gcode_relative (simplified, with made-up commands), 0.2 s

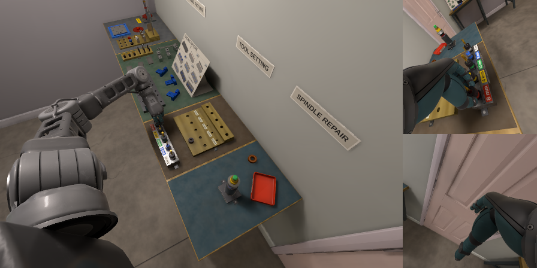R 345 -400 484, 0 0 -100, 100 0 0, 96, tips 15 -12 123, 21 106 124, 4 106 125, -13 107 122. L 247 664 69, 0 0 -100, -22 98 0, 25, tips 14 -26 125, 24 -65 126, 6 -65 125, -10 -42 56. Base. Head 63 56. Camera 192 64 781, 25 50 -83, 89 -45 0

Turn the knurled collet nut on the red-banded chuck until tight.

T2 G91 G1 X-0.2 Y-0.2 Z-0.3 A0.0 B0.0 C22.0 S31.7
T2 M100 (thumb) 0.4 -0.1 -0.1
T2 M100 (index) 0.2 -3.2 -0.9
T2 M100 (middle) 0.0 -1.9 0.0
T2 M100 (ring) 0.0 0.5 6.1
